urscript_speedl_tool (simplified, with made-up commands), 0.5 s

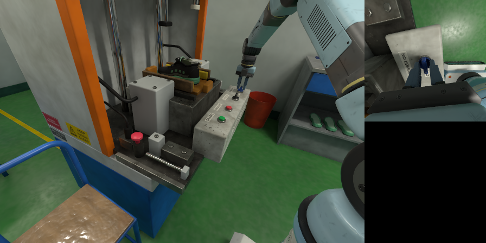R 374 357 937, 0 100 0, 88 0 -48, 25. Camera 1173, 3 55 83, 100 -5 0

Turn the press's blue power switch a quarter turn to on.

speedl(in_tool([0.000, -0.001, 0.001, -0.01, 0.00, 0.00]), a=5)
rq_move(255)
